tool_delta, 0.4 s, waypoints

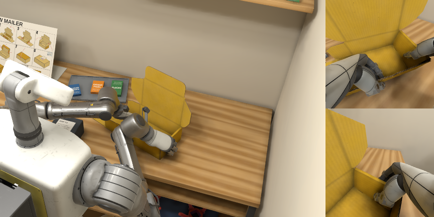R 90 1271 1185, 17 87 46, 91 5 -41, 18, tips 15 31 133, 24 66 135, 7 64 134, -11 63 131. L -56 1285 1226, 16 84 -51, -56 -35 -75, 5, tips 17 -39 132, 24 -59 132, 6 -60 131, -11 -60 129. Base. Camera 2111, 4 67 74, 100 -6 0

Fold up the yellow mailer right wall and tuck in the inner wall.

R503503498521501510482t503531489i499481494m499491497r500496500 L493499513497502498497t500498499i500500500m500499499r497478507 B500500500
